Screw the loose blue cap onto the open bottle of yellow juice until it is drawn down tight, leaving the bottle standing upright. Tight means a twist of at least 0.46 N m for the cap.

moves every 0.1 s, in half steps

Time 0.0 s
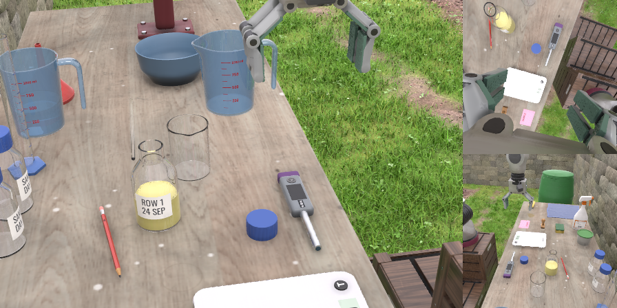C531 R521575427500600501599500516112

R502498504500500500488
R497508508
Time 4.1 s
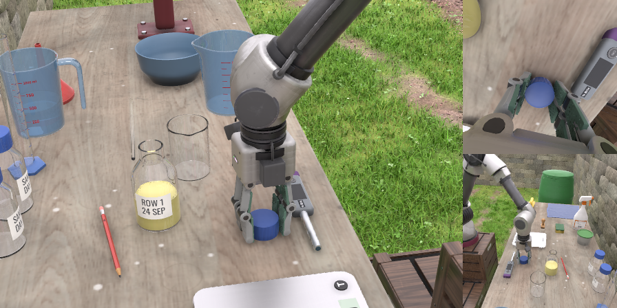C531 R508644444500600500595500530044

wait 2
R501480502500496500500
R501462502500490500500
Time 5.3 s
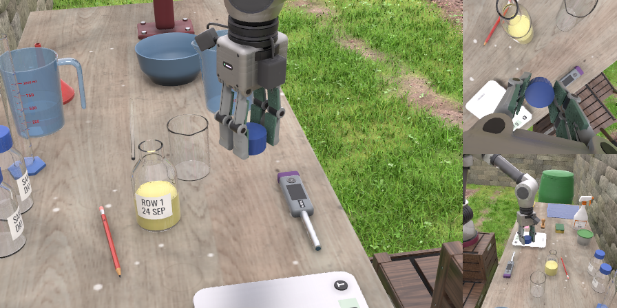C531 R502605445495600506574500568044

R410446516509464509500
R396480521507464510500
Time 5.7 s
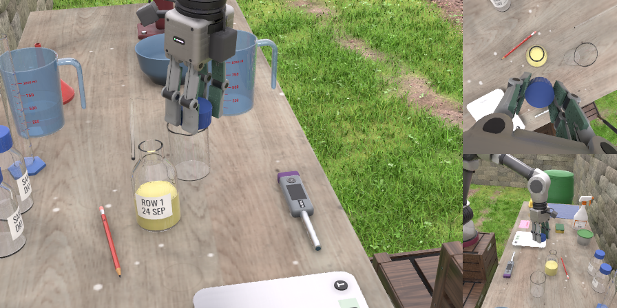C531 R482598449488599508554499584044

R449524510505470511500
R474526506504476509500
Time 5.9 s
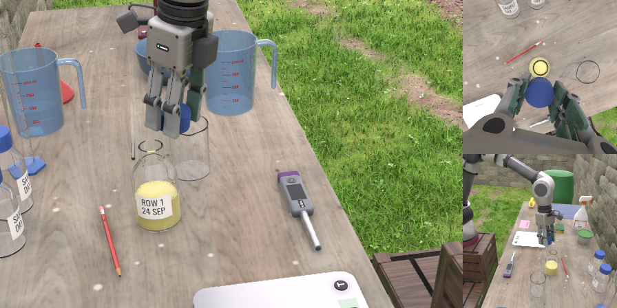C531 R476601450484598509545499589044

R491518504503486505500
R497510504500494504500
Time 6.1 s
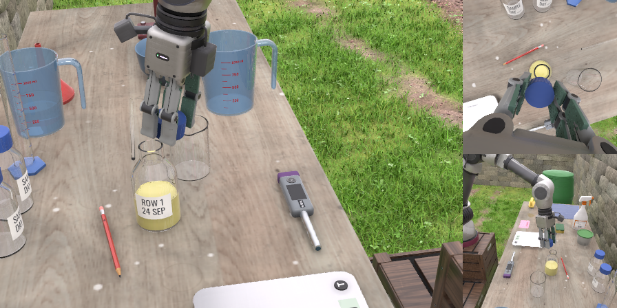C531 R475603450482598509539499592044

hold
hold
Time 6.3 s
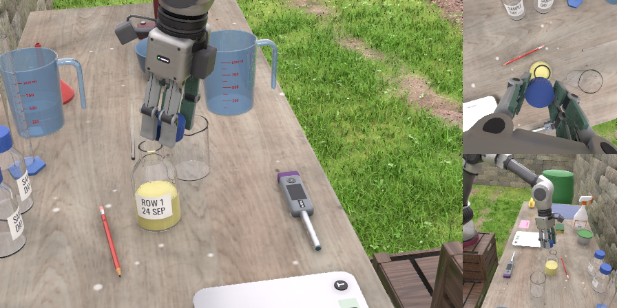C531 R475604450480598508539500592044

hold
R491510504
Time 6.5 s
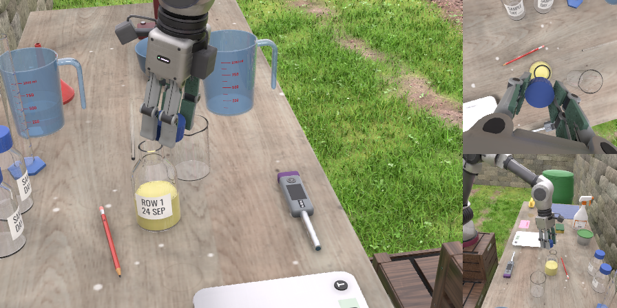C531 R475604450480598508539500592044

R479524508
R474530511
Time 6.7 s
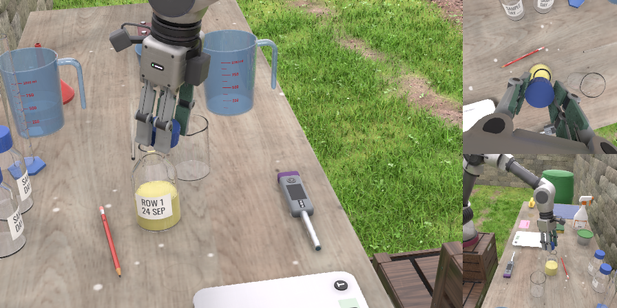C531 R472608451481598508539500592044

R477522512
R483512511
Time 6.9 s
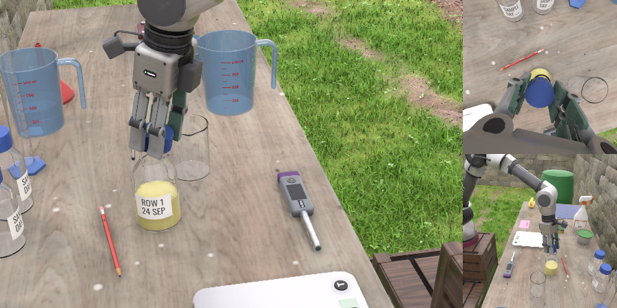C531 R469610452481598508539500592044

R488504508
R490500507
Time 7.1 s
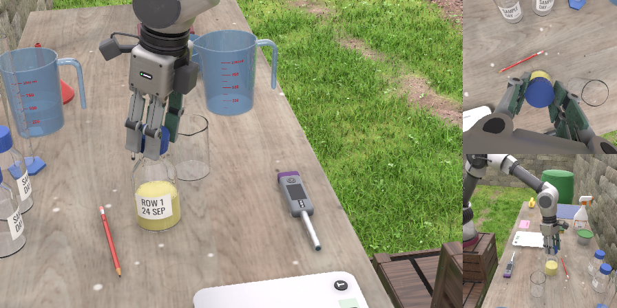C531 R468610452481598508539500592044

R492500506499500498500
R496502504496500491500
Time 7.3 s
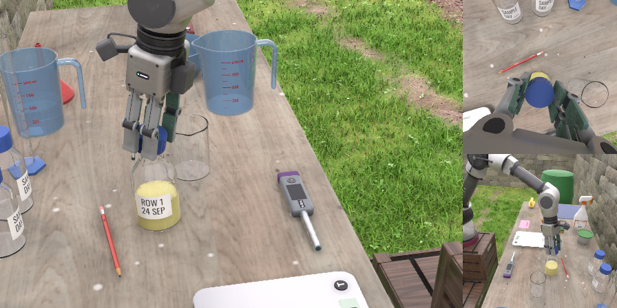C531 R467611452482598508539500592044

R497504504494500483500
R497508504491500478500
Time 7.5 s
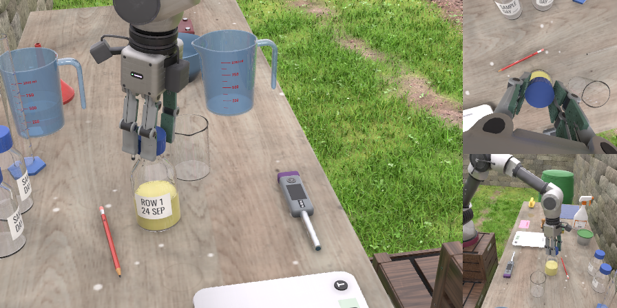C531 R467611453489599505539499592044

R499510503491500478500
R502514504492500484500
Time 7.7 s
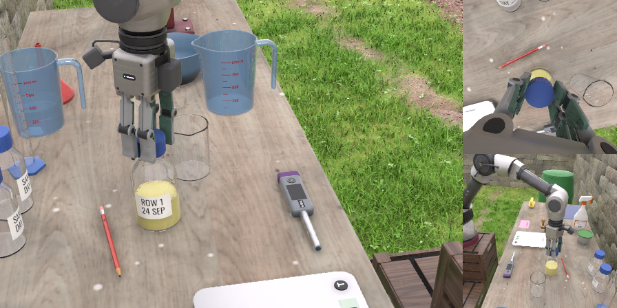C531 R467613453496600502539499592044

R502514504495500489500
hold
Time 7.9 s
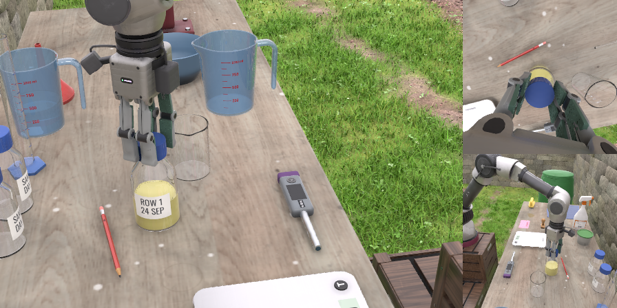C531 R466614453499600501539500592044

hold
hold
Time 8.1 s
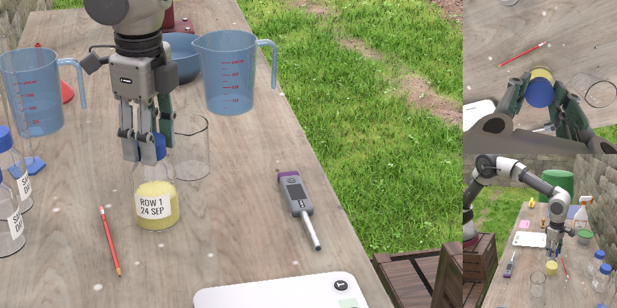C531 R466614453499600501539500592044

R503504501499514498500
R503510501499538498500
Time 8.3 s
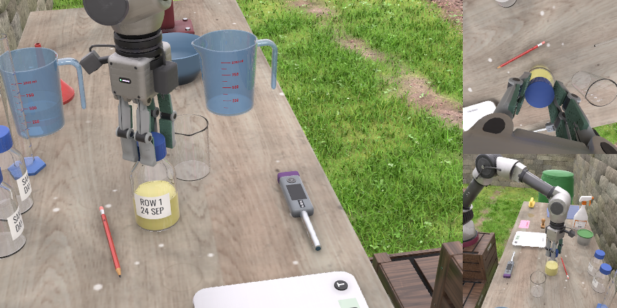C531 R466614453499600501545500589044

R503514501499566498500
R503516501499590498500
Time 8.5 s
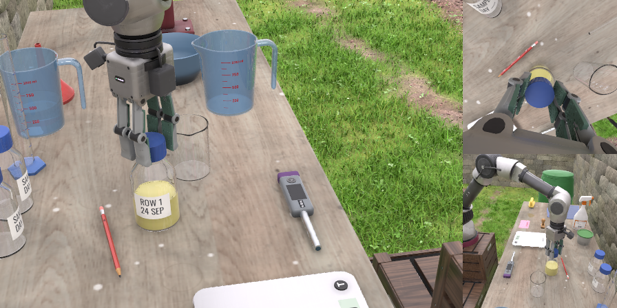C531 R467614453500600501566499575044

R503516501497604499500
R503516501497610499500
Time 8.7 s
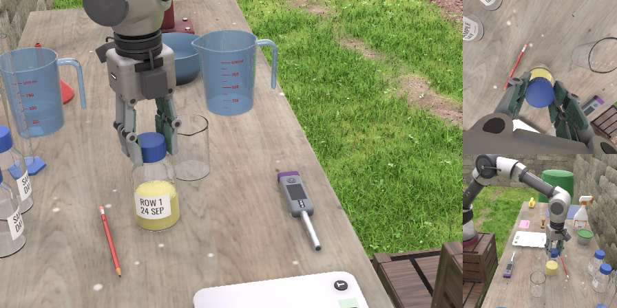C531 R467614453500600501589500545044

R503516501497610499500
R503516501498610501500
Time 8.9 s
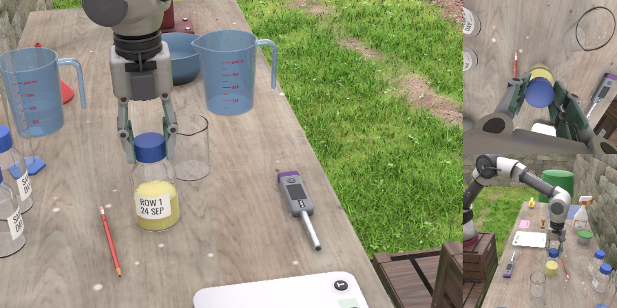C531 R467614453500600501600500508044

R503516501498610501500
R503518501498612501500
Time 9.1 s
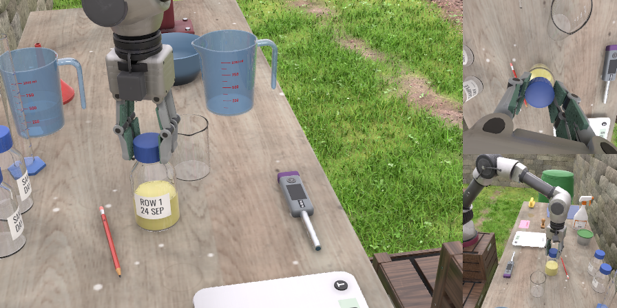C531 R467614453500600501595500469044

R504516500498612501500
R504516500498610501500
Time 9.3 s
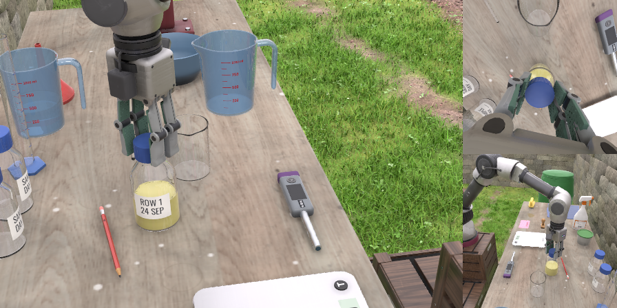C531 R467614453501600501576500435044

R504516500498610501500
R503516501498612501500
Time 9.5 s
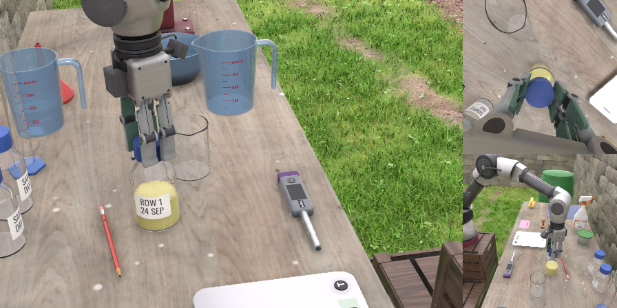C531 R467614453501600501546500411044

R503516501498612501500
R503516501498610501500
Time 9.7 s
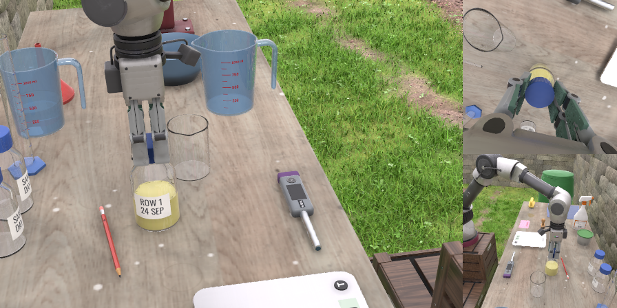C531 R467614453501600500508500400044

R503516501498610501500
R502516499498612501500
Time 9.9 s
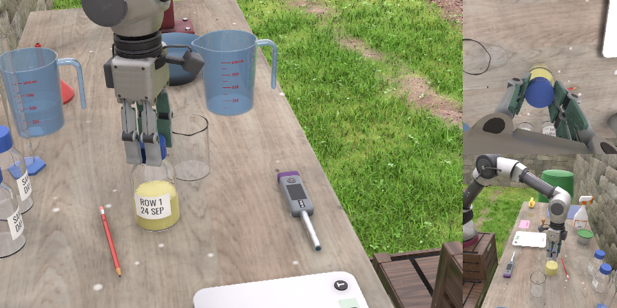C531 R467614453500600500470500405044

R502516499498612501500
R502516499498610501500
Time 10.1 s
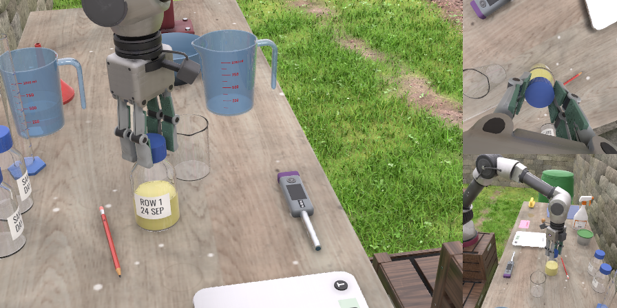C531 R467615453500600500435500424044

R502516499498610501500
R503516501498610501500
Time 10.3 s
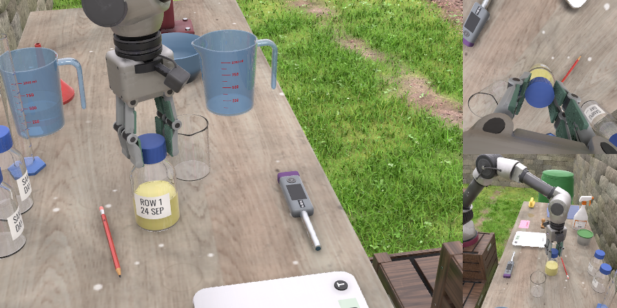C531 R467615453500600500411500454044

R503516501498612501500
R503516501498612501500
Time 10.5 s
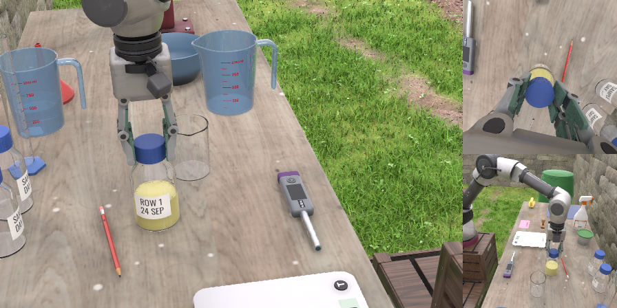C531 R467615453500600500400500492044

R503516501498610501500
R503516501498610501500
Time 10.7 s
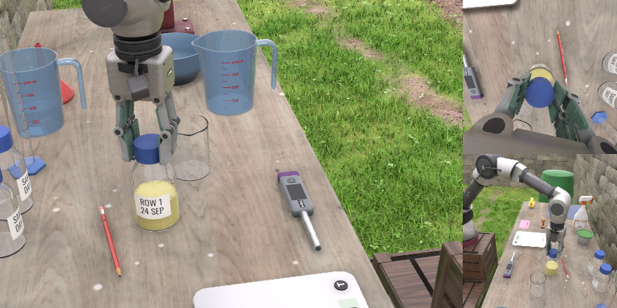C531 R466615453500600500405500530044

R503516501498612501500
R503516501498612501500
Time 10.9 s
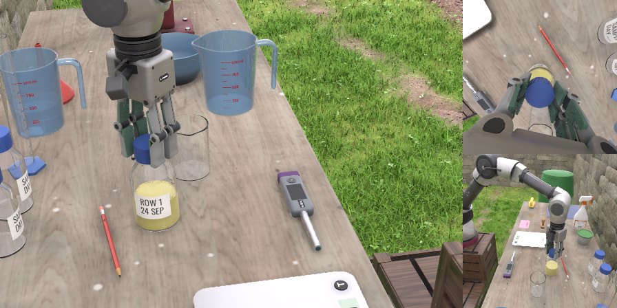C531 R466615453500600500423500564044

R503516501500610500500
R503516501500604500500
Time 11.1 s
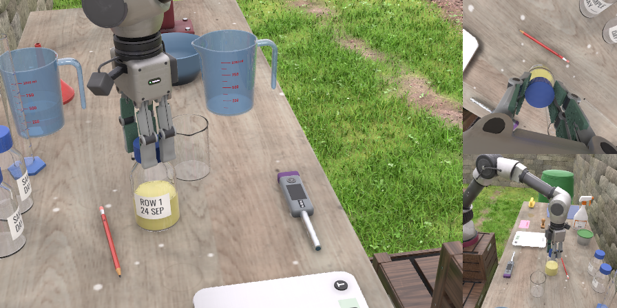C531 R466615453500600500453500588044

R503516501500588500500
R503516501500566500514
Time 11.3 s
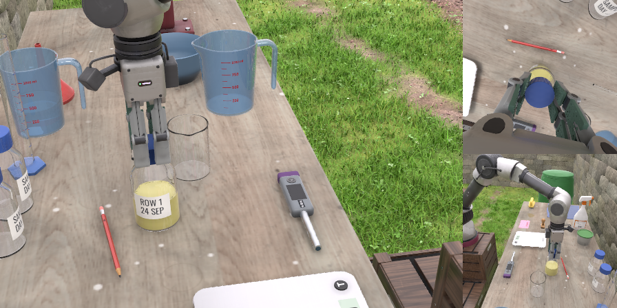C531 R466615453500600500480500598044

R503516501500536500500
R503516501500514500500
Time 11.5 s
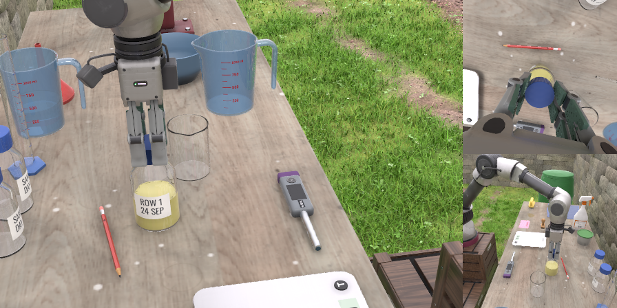C531 R466615453500600500490500599044

hold
hold
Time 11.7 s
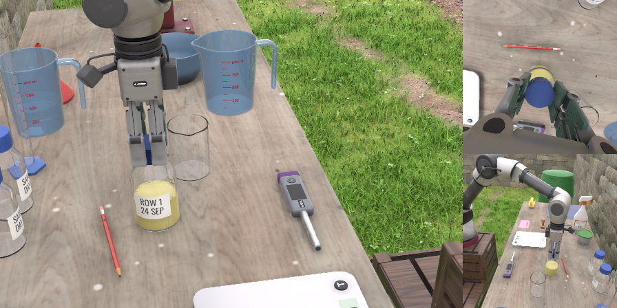C531 R466615453500600500490500600044

hold
hold
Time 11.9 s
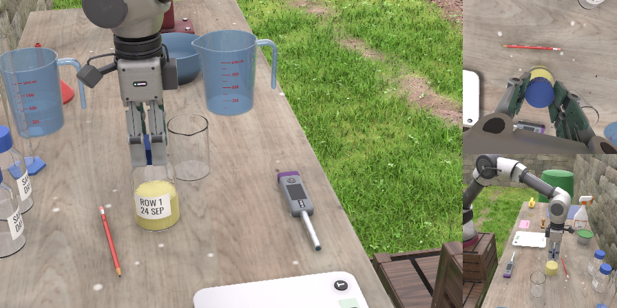C531 R466616453500600500491500600049

hold
hold
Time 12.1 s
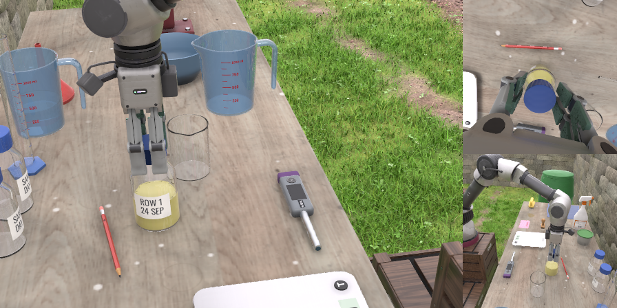C531 R466618453500600500491500600058

R504490503
R501486502501490502500
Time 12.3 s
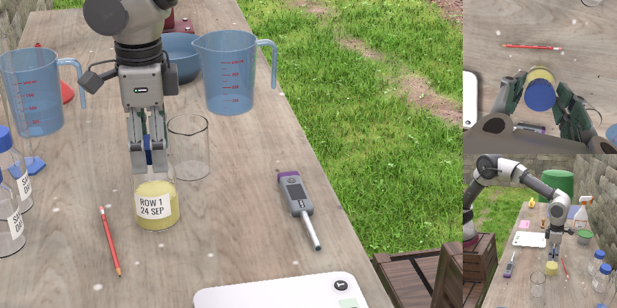C531 R466617453500600500490500600058

R501482502501460502500
R503484501500430500500
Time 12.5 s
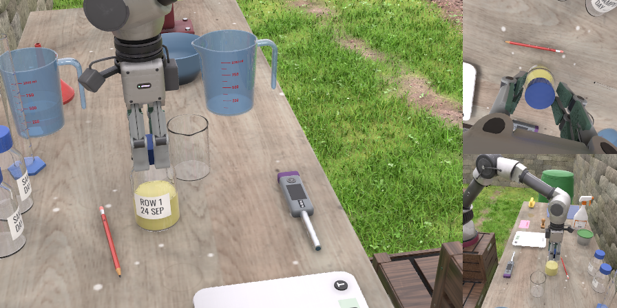C531 R466615453499600501473499596058

R503490501500408500500
R503494501500400500500
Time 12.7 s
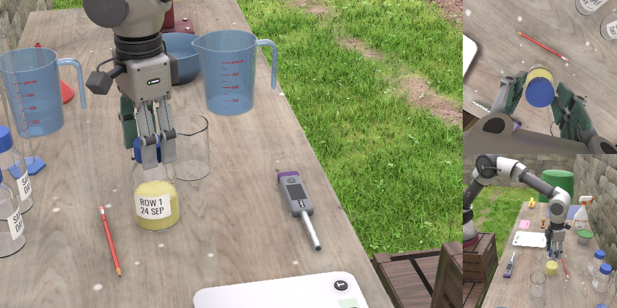C531 R466615453499600501442499581058

R503496501500396500500
R503496501500396500500
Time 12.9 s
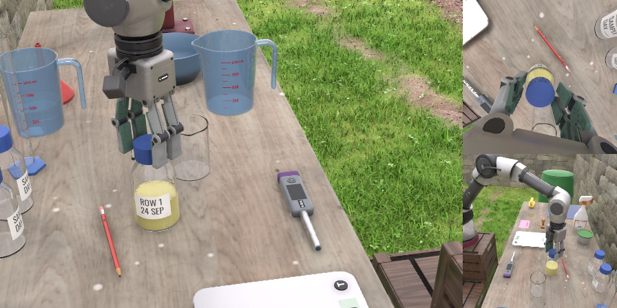C531 R467614453499600500416499554058

R501498502500396500500
R501498502500396500500
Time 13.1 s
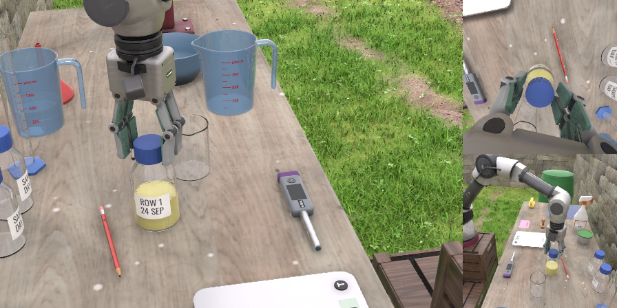C531 R467614453500600500402500520058

R503498501500394500500
R503496501500394500500
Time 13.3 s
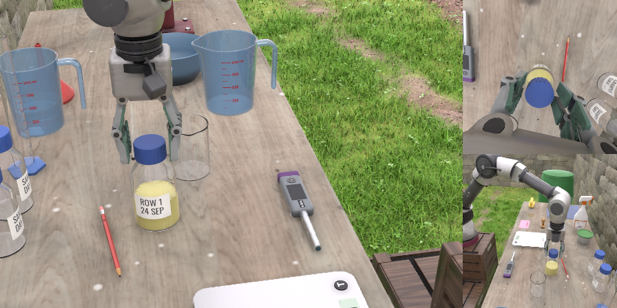C531 R467615452500600500402500482058

R504496503500396500500
R502498504500398500500
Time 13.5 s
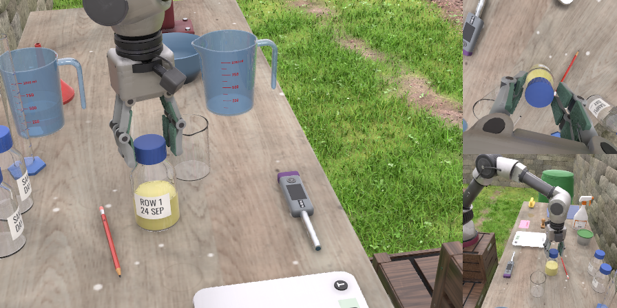C531 R467614453500600500415500448058

R502498504500406500500
R503498501500422500468
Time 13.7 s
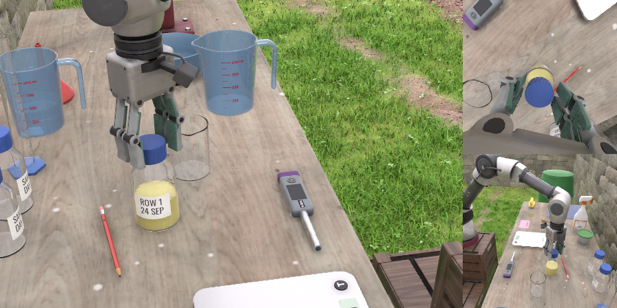C531 R467615453500600500436500423058

R503496501500456500500
hold
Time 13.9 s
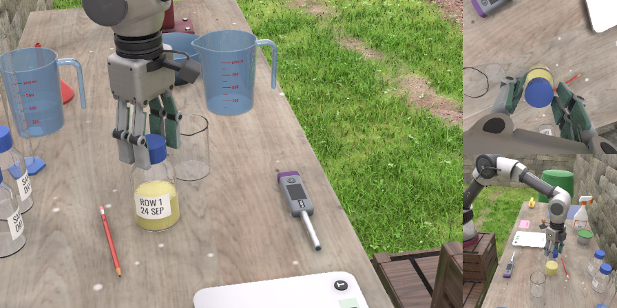C531 R467614453500600500446500416057

hold
hold
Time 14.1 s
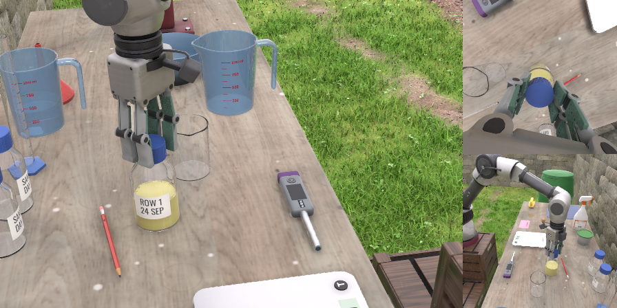C531 R467614453500600500446500416044

R501500502
R501504502
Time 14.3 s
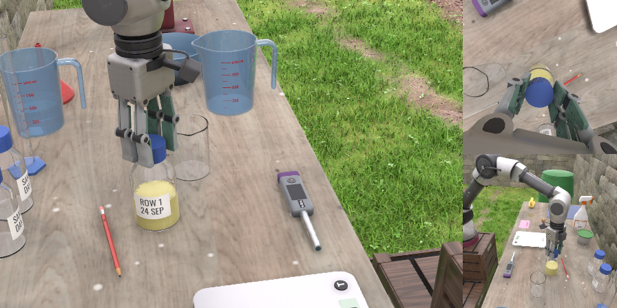C531 R467614453500600500446500416044

R501510502
R501514502
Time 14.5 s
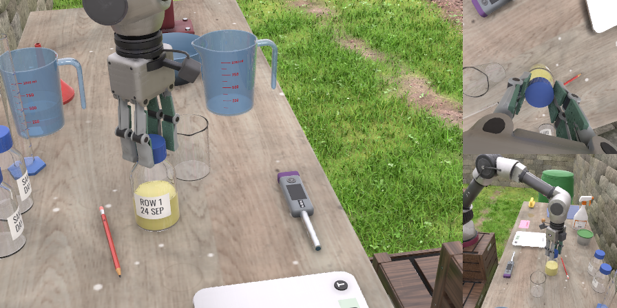C531 R467614453500600499446500416044

hold
R501516502
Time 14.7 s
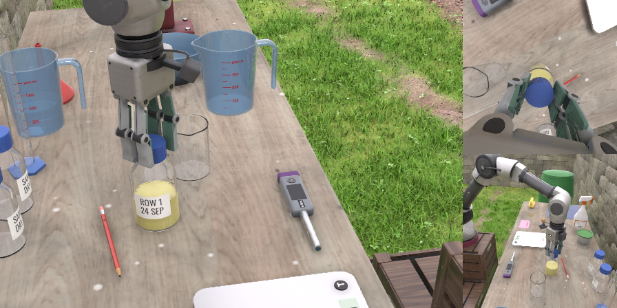C531 R467614453500600500446500416044

hold
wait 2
R501518502500506500500
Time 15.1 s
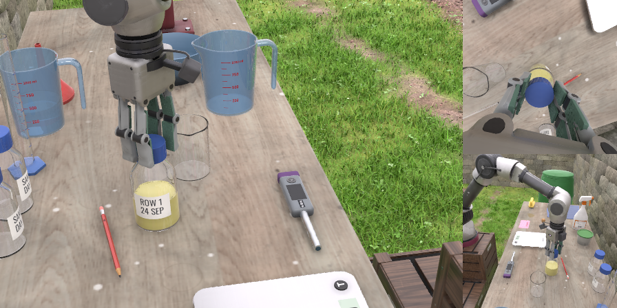C531 R467614453500600500446500416044

R501524502500526500500
R500530500500552500500
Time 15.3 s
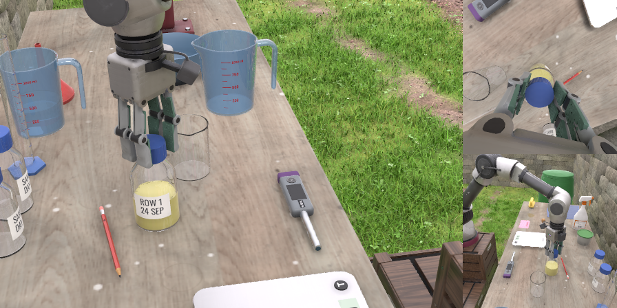C531 R467614453500600500436500423044

R500534500498578501500
R500536500497596499500
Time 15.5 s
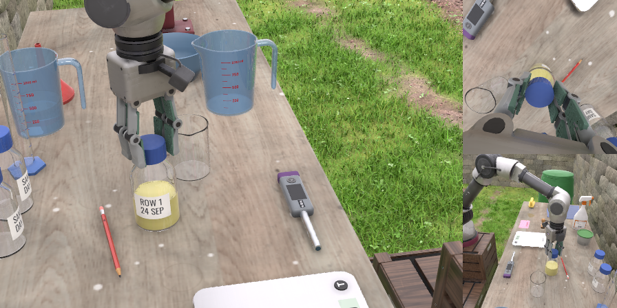C531 R467615453499600501416500445044

R500538500496604500500
R500538500496602500500
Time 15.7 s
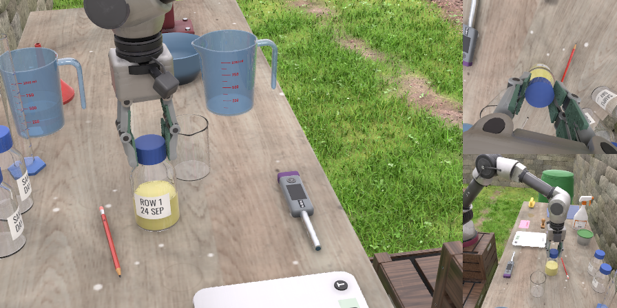C531 R467615453499600501402500479044

R500540500496592500500
R500540500497580499500
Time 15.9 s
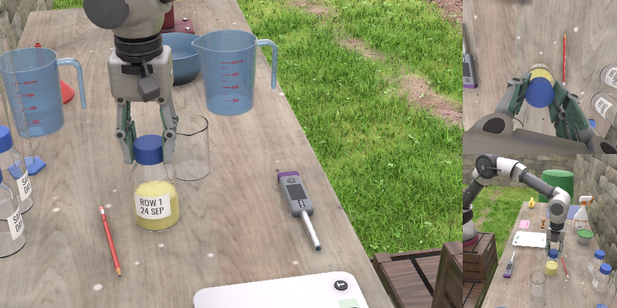C531 R467615453500600501400500510044

R500540500497568499500
R500540500498558501500
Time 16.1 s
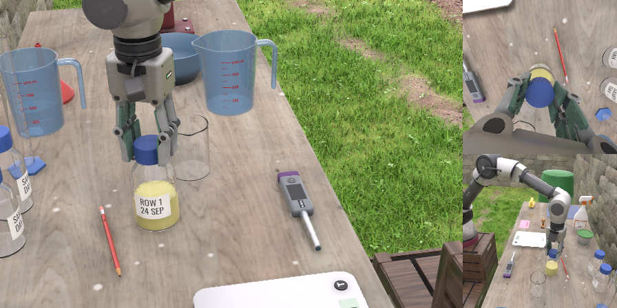C531 R466615453500600501405500532044

R500540500498552501500
R500540500498552501500
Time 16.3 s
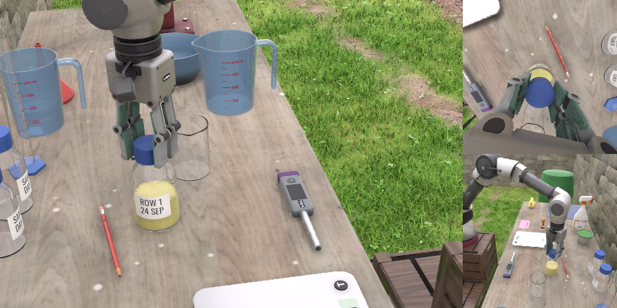C531 R466615453500600501412500547044

R500540500498554501500
R500538500498550501500
